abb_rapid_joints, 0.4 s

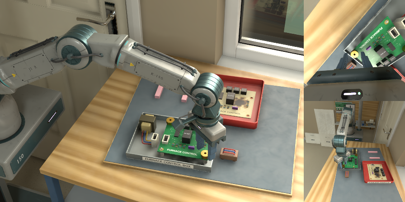R joints -9 54 -10 53 9 73 126, 734 57 65, 0 0 -100, -81 58 0, 40. Torso joints 513. Base. Camera 1000 -872 1122, -31 68 -67, 93 37 -5
MoveAbsJ [-9.3,54.1,-10.4,53.2,8.9,73.0,126.2], vmax, fine, tool0;
g_MoveTo 40.2;
Set_torso [512.7];
Set_base [0.0,0.0,0.0];

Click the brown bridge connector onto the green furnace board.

MoveAbsJ [-7.0,52.5,-3.2,53.1,2.8,68.8,90.7], vmax, fine, tool0;
g_MoveTo 43.2;
Set_base [-0.1,0.0,0.0];
